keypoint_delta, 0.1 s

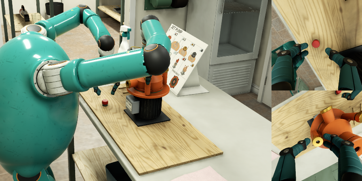R 70 580 1400, 1 98 19, -2 -19 98, 35, tips 0 -26 146, 12 26 147, -12 25 146. L -112 728 1570, -1 100 1, 100 1 -1, 46, tips 0 32 145, 12 -31 147, -12 -31 147. Base. Camera 813, 2 42 91, 100 -4 0

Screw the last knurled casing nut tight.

R501500501528499502473501497t500500500i500500500m500500500 L500500500504501500495501500t500500500i500499500m500500500
